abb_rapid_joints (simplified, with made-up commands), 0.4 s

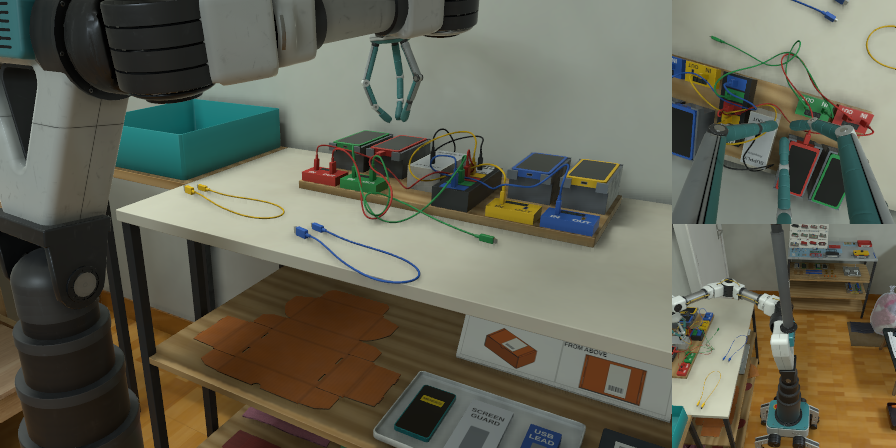R joints 103 28 -86 84 91 -104 -20, 685 -150 172, 0 -12 -99, 25 96 -12, 21, tips 0 -18 198, 15 8 198, -14 8 198. Torso joints 273. Base. Camera -380 -700 403, 78 51 -36, 55 -84 0
MoveAbsJ [102.8,27.6,-85.6,83.6,91.0,-103.8,-19.8], v10, fine, tool0;
g_MoveTo 21.2;
Set_thumb [0.0,-17.9,198.3];
Set_index [14.5,8.4,198.3];
Set_middle [-14.0,8.3,197.9];
Set_torso [273.0];
Set_base [0.0,0.0,0.0];

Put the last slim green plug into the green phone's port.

MoveAbsJ [100.9,47.0,-83.6,98.7,92.1,-102.5,5.7], v300, fine, tool0;
g_MoveTo 10.0;
Set_thumb [0.0,-10.2,197.9];
Set_index [7.1,4.0,197.7];
Set_middle [-7.1,3.9,197.5];
Set_torso [272.2];
Set_base [-0.1,0.1,0.0];
